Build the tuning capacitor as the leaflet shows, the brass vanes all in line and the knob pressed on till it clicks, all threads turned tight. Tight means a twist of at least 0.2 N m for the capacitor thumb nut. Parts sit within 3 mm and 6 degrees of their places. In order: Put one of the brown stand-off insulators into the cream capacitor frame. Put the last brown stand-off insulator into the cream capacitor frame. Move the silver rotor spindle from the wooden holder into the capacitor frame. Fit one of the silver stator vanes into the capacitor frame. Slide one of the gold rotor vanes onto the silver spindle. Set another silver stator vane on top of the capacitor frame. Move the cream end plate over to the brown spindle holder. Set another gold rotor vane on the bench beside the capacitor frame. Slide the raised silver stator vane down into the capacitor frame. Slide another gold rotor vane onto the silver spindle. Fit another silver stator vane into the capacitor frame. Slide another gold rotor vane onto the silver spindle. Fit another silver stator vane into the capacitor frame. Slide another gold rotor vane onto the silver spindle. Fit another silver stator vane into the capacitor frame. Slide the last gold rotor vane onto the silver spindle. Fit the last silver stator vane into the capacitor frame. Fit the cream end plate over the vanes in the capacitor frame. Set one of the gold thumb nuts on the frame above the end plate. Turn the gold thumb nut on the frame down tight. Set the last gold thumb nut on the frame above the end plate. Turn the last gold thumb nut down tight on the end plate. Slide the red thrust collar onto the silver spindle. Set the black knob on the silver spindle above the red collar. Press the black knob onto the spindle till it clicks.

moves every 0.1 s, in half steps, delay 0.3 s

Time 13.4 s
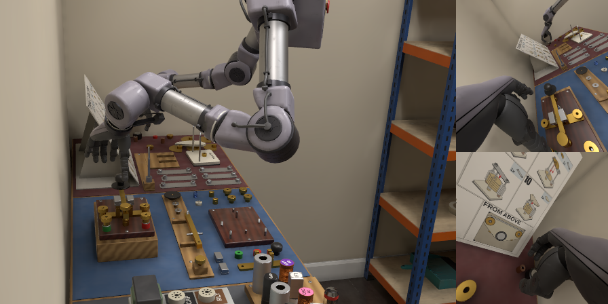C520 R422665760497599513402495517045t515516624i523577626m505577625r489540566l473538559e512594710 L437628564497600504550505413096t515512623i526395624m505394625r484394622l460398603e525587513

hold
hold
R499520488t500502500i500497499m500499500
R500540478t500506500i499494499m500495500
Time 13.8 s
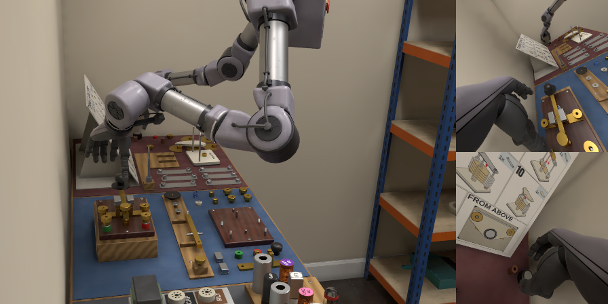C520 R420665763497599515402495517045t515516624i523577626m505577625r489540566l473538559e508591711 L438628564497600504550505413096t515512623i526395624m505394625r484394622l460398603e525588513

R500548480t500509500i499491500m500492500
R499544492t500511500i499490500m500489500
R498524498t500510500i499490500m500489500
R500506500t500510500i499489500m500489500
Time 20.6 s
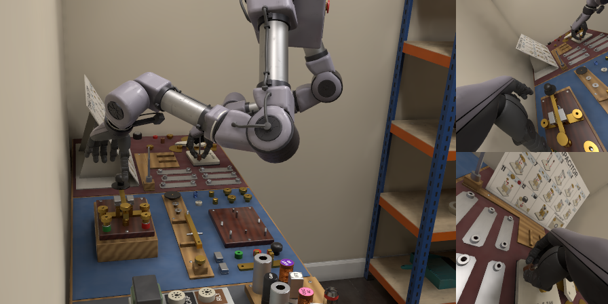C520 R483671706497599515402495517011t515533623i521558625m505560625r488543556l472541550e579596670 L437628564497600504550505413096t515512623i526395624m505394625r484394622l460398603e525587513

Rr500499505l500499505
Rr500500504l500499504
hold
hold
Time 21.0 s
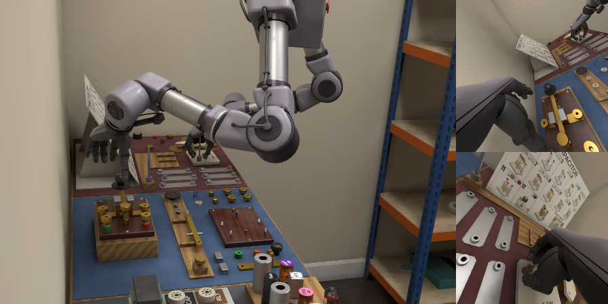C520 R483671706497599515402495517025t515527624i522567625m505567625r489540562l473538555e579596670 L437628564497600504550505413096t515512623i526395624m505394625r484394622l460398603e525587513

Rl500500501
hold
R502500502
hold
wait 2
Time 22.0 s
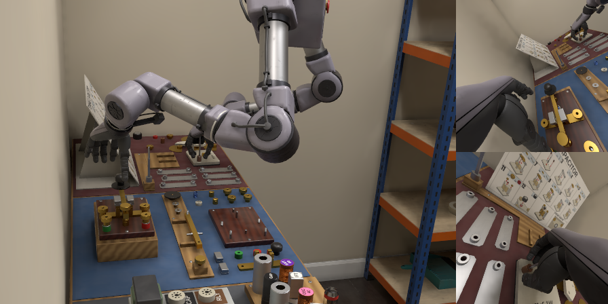C520 R483671706497599515402495517025t515527624i522567625m505567625r489540566l473537560e579596670 L437628564497600504550505413096t515512623i526395624m505394625r484394622l460398603e525587513

R495398508
R486406519498498500500
R475436538498496500500
R465464557496494500500
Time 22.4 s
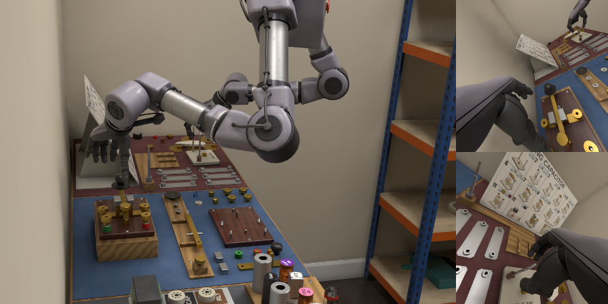C520 R483654706497599515402495517043t515518624i523576625m505576625r489540566l473537560e584594670 L438628564497600504550505413096t515512623i526395624m505394625r484394622l460398603e525587513

R455490568496492500500
R454510570496492500500
R454524570494492500500
R454532572494492500500
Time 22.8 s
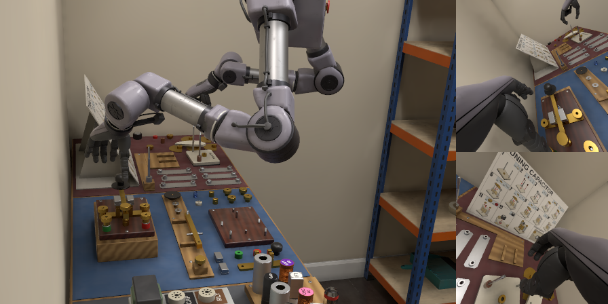C520 R477639715496599512401495514046t514516624i523577625m505578625r489540566l473537560e583594688 L438628564497600504550505413096t515512623i526395624m505394625r484394622l460398603e525587513

R454534572496494502500
R455538568496494502500
R457542566496494500500
R457542566496494500500
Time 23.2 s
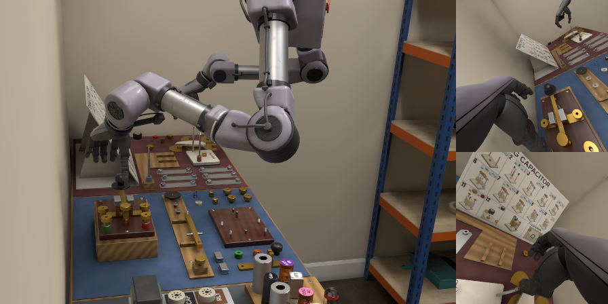C520 R468644729496600508400495508046t514516624i523577625m505578625r489540566l473537560e574591712 L438628564497600505550505413096t515512623i526395624m505394625r484394622l460398603e525587513

R459540562496494500500
R461542561496492500500
R459542564496492500500
R459538562498494500500
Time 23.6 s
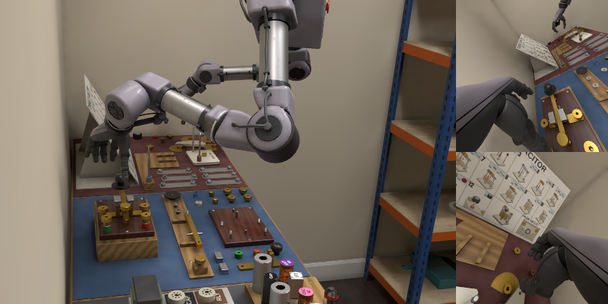C520 R457654746495600504400495503046t514516624i523577625m505578625r489540566l473537560e561591720 L437628564497600504550505413096t515512623i526395624m505394625r484394622l460398603e525587513

R464534553498496500500
R475528540498496500500
R486516523
hold
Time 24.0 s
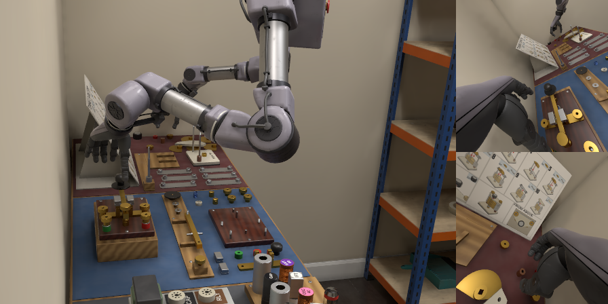C520 R448663759495600501400495498046t514516624i523577625m505578625r489540566l473537560e545591724 L437628564497600504550505413096t515512623i526395624m505394625r484394622l460398603e525588513

hold
hold
R500500500
hold
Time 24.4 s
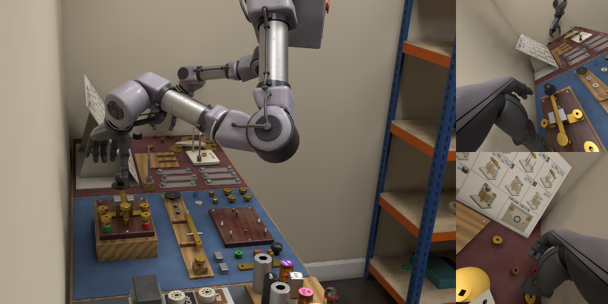C520 R445665763495600500400495497046t514516624i523577625m505578625r489540566l473537560e536591725 L438628564497600504550505413096t515512623i526395624m505394625r484394622l460398603e525588513

hold
R501520488t501505500i500496500m500497500
R502540478t501508500i499493500m500493500
R500546480t500511500i499490500m500490500
R499542490t500511500i499489500m500489500
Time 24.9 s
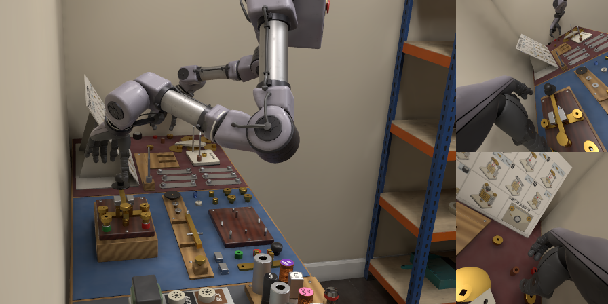C520 R445666763495600500400495497046t514517624i523577625m505578625r489540566l473537560e536591724 L438628564497600504550505413096t515512623i526395624m505394625r484394622l460398603e525587513

R500526498t500510500i499489500m500489500
Rt500509500i499494500m500489500
Rt500503500i499494500m500495500
Rt500503500m500496500
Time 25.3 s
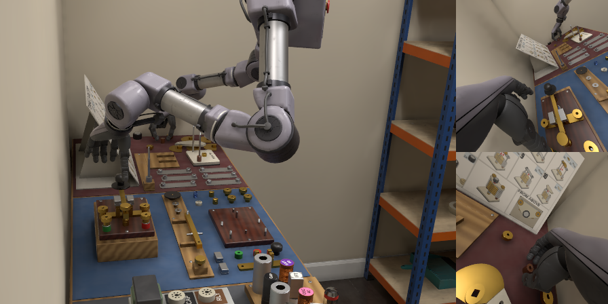C520 R446675759495600500400495497022t515528624i522566626m505566625r489540566l473537560e532593720 L437628564497600504550505413096t515512623i526395624m505394625r484394622l460398603e525588513

Rt500504499i500497499m500498499
Rt501512496i500494498m500495498r500500497l500500498
Rt502518493i499492497m500493496
Rt502515494i499493497r500500497l500500497
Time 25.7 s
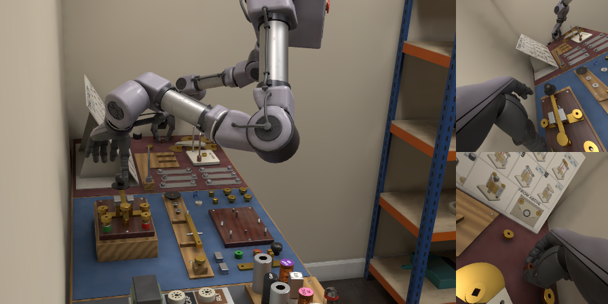C520 R446676759495600500400495497011t515533625i522559626m505559626r489540566l473537560e531593720 L437628564497600504550505413096t515512623i526395624m505394625r484394622l460398603e525588513

Rt501514495i499491497m500491496r500500497
Rt501514495l500500498
R500496500t502517494i499490497m500490496r500500497l500500498
R502472498r500500497l500500498
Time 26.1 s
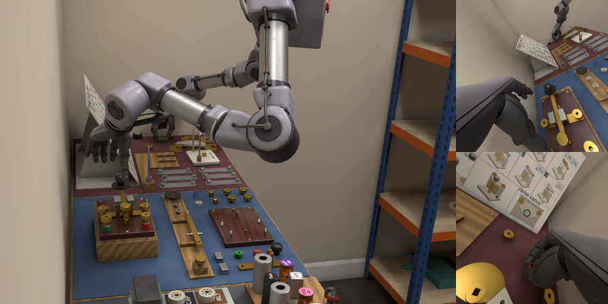C520 R446676759495600500400495497008t515536623i521559625m505559625r489540563l473537558e531593720 L438628564497600504550505413096t515512623i526395624m505394625r484394622l460398603e525587513

R509444493t502517494i499491497m500491496l500500498
R524426480t502516495r500501497l500501498
R539420463t502517494l500501498
R552422448t502518493i499490496m500490495l500501498
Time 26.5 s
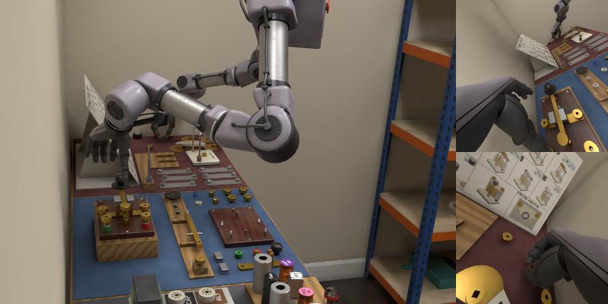C520 R446671759495600500400495497007t515536624i521558625m505558625r489540559l473537555e534593720 L437628564497600504550505413096t515512623i526395624m505394625r484394622l460398603e525587513

R561430441t502519493r500501499
R563438439t502518494i499491497m500491496l500501499
R561446437r500501499l500501499
R561456437
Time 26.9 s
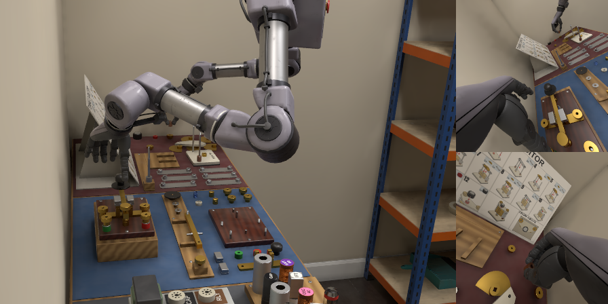C520 R455654750495600501400495497007t515536624i521558625m505558625r488541557l473538552e553589725 L437628564498600505550505413096t515512623i526395624m505394625r484394622l460398603e525587513

R559470441t502516494i499492497l500501499
R550490452t501514495m500492496
R535504463t501512496i499493498m500493497
R520506478
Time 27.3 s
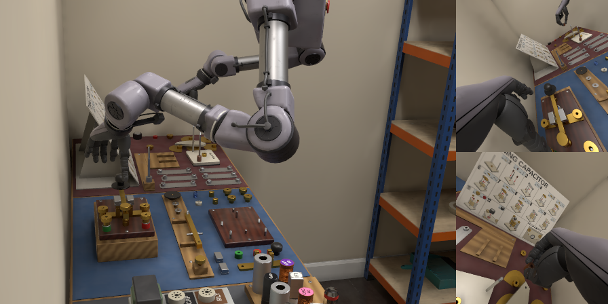C520 R469643736495600501400495497007t515536624i521558625m505558625r488543556l472539551e573579730 L438628564498600505550505413096t515512623i526395624m505394625r484394622l460398603e525587513

R511504489t501512496i500494498
R506502496t501511496
R502502498m500494498
Rt501510497i500495498
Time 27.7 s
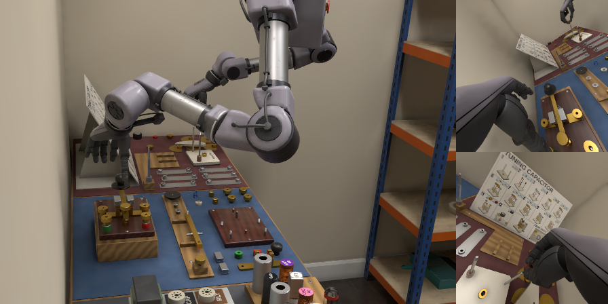C520 R476643729495600500400495497008t515535624i521558626m505558625r488543556l472540551e581576727 L438628564497600504550505413096t515512623i526395624m505394625r484394622l460398603e525587513

Rt501513496i500494498m500493497
Rt501514495i499493497
hold
hold
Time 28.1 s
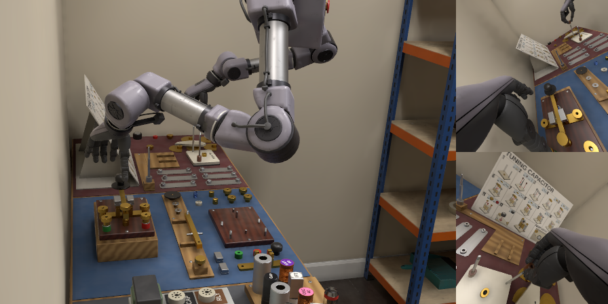C520 R476644729495600500400495497008t515535624i521558625m505558625r488543556l472540551e582576727 L438628564497600504550505413096t515512623i526395624m505394625r484394622l460398603e525587513

R500504500t502515495m500492496
R502510500t502517494i499492497m500491495
R502514498t502518494
R500516500i499491497
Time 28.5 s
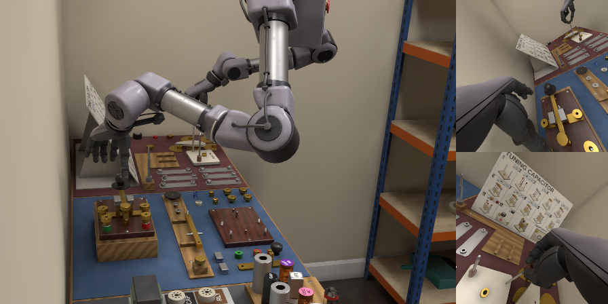C520 R476644729495600500400495497008t515535624i521558625m505558625r488543556l472540551e582576727 L438628564497600504550505413096t515512623i526395624m505394625r484394622l460398603e525587513

R498510500t502519493m500490496
hold
hold
R500526500t502517494i499492497m500491496
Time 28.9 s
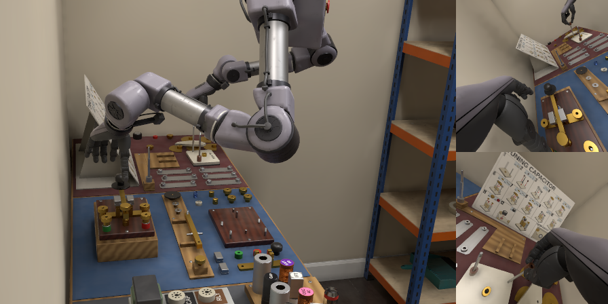C520 R476647729495600500400495497007t515536624i521558625m505558625r488543556l472540551e581578724 L438628564497600504550505413096t515512623i526395624m505394625r484394622l460398603e525588513

R500554500t502516495
R500570498t502515495i499493498m500492496
R500576500t502514495
R500572500i500494498
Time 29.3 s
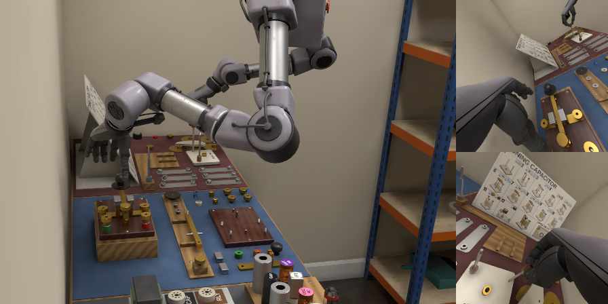C520 R476651729495600500400495497007t515535624i521558625m505558625r488543556l472540551e581581722 L438628564497600504550505413096t515512623i526395624m505394625r484394622l460398603e525587513

R500564500t501513496m500493497
R500542500t501512496m500494497
R500520500
R500508500i500495498
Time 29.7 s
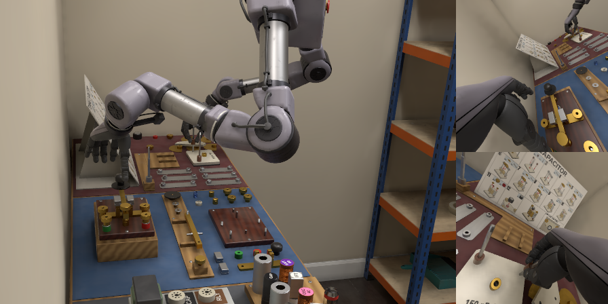C520 R476667729495600500400495497007t515535624i521558625m505558625r488543556l472540551e576590711 L438628564497600504550505413096t515512623i526395624m505394625r484394622l460398603e525588513

Rt501513496m500493497
hold
Rt501515495i500493498
Rt501511496i500495498m500494497
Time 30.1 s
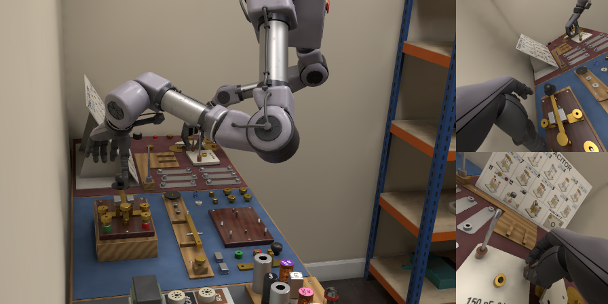C520 R476671729495600500400495497008t515535624i521558625m505558625r488543556l472540551e574592708 L437628564497600504550505413096t515512623i526395624m505394625r484394622l460398603e525588513

Rt500504499i500498499m500498499
Rt500499500i500501500m500501500
hold
Rt500499500i500501500m500501500
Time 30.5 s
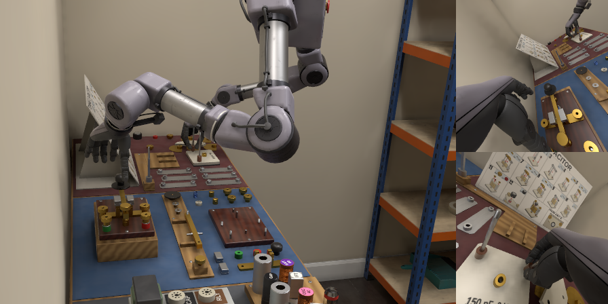C520 R476671729495600500400495497008t515535624i521558625m505558625r488543556l472540551e574592708 L437628564497600504550505413096t515512623i526395624m505394625r484394622l460398603e525587513

Rt500499500i500501500m500501500
Rt500497500i500503500m500503500
Rt500493500i501507500m500507500r500499503l500499502
Rt500494500r500498506l500499504
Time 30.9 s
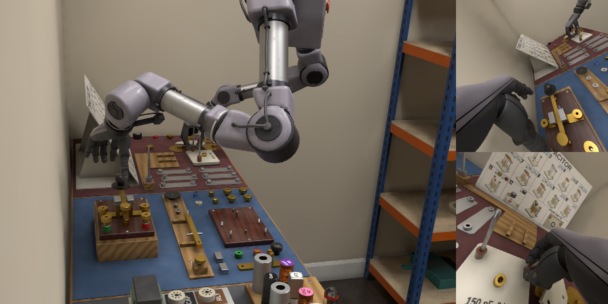C520 R476671729495600500400495497011t515533624i522559625m505560625r488543556l472540551e574592708 L437628564497600504550505413096t515512623i526395624m505394625r484394622l460398603e525587513

Rt500497500r500497507l500499504
Rr500499506l500499505
Rr500500504l500499504
Rr500500503l500499504
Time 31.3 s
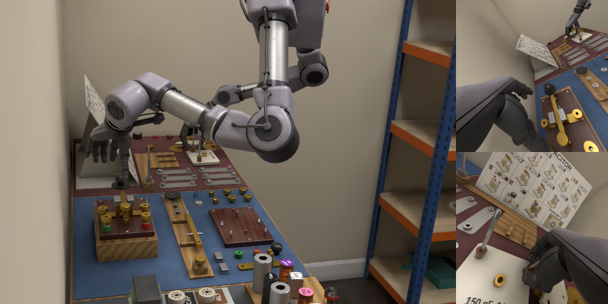C520 R476671729495600500400495497023t515527624i522565625m505565625r488541558l472539552e574592708 L437628564497600504550505413096t515512623i526395624m505394625r484394622l460398603e525587513

R500498500
hold
hold
hold
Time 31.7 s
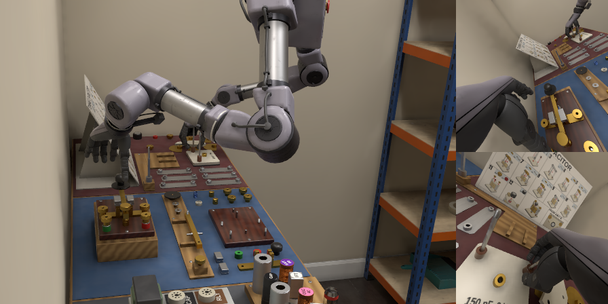C520 R476671729495600500400495497025t515527624i522567625m505567625r489540565l473538558e574592708 L438628564497600504550505413096t515512623i526395624m505394625r484394622l460398603e525587513

R500476500t500499500i500501500
R500450500
R500426502
R500408500
R496404496500498500500
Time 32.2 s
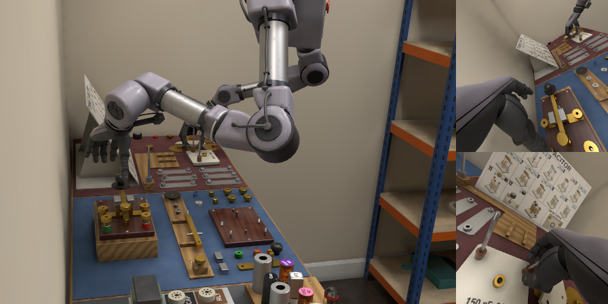C520 R476669729495600500400495497025t515527624i522567625m505567625r489540566l473538559e575591709 L437628564497600504550505413096t515512623i526395624m505394625r484394622l460398603e525587513

R485408491500496500500
R460436475498490500500
R436466459498482500500
R421492448500478500500
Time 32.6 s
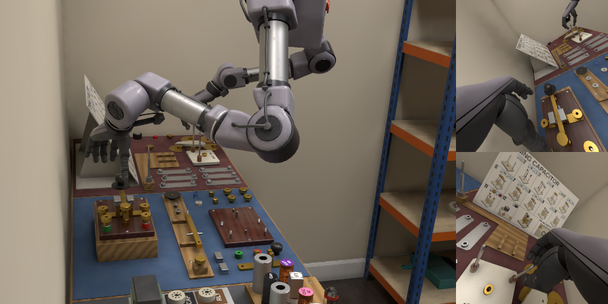C520 R476650729495600500400495496026t515526624i522567625m505567625r489540566l473538559e580582721 L438628564497600505550505413096t515512623i526395624m505394625r484394622l460398603e525587513

R417508447500476500500
R417514449500476500500
R420514450500478500500
R436510459500482500500
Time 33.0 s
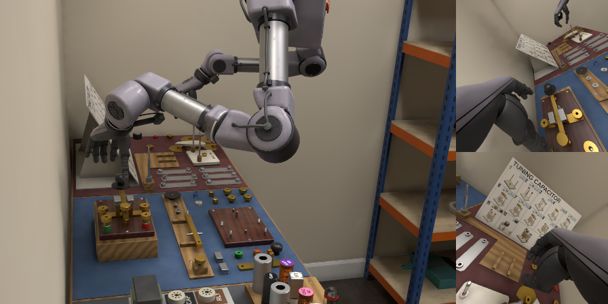C520 R464641721495600499401495485026t515526624i522567625m505567625r489540566l473538559e570589717 L438628564497600504550505413096t515512623i526395624m505394625r484394622l460398603e525588513

R455506472500488500500
R479504488500494500500
R496502496
hold
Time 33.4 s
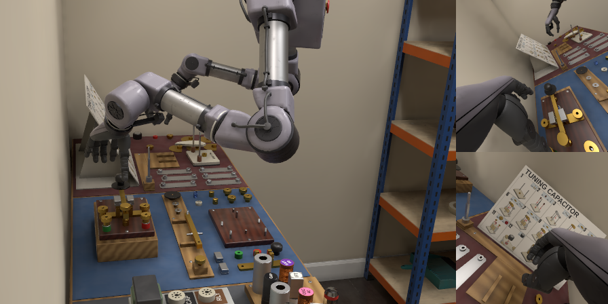C520 R447644710495600498405495468026t515526624i522567625m505567625r489540566l473538559e550602701 L437628564497600504550505413096t515512623i526395624m505394625r484394622l460398603e525588513

hold
B499500501
B492501506
B478502515
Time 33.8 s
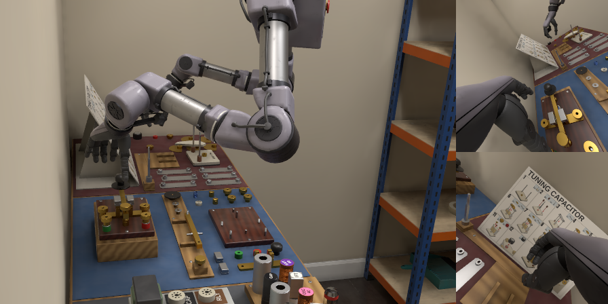C520 R444644709495600498406495466026t515526624i522567625m505567625r489540566l473538559e546603699 L438628564497600504550505413096t515512623i526395624m505394625r484394622l460398603e525588513

R506502498 B463503525
B451504534
B445504539
B444504539
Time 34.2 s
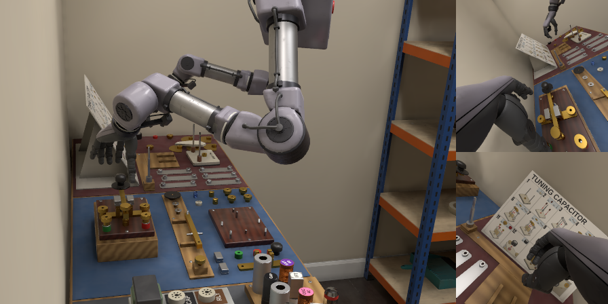C520 R447644704495600498407495463026t515526624i522567625m505567625r489540566l473538559e548603698 L444628560497600504552505415096t515512623i526395624m505394625r484394622l460398603e531588512

B447504537
B454503532
B465502525
B481502514
